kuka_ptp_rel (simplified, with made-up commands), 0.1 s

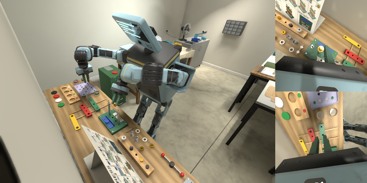R joints 109 68 -74 118 95 -104 -34, 415 -342 221, -1 -1 -100, -99 10 1, 15. L joints 136 2 -107 122 -108 93 -45, 411 4 200, 63 18 -76, 27 -96 -1, 20. Torso joints 443. Base. Camera 804 539 761, -62 -54 -58, -68 73 5

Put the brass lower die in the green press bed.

R: PTP_REL {A1 -0.02, A2 0.11, A3 0.01, A4 0.05, A5 0.01, A6 0.03, A7 -0.06}
L: PTP_REL {A1 -2.42, A2 -1.37, A3 -2.40, A4 -0.67, A5 -2.87, A6 -0.68, A7 1.78}
L: GRIP(10.6)
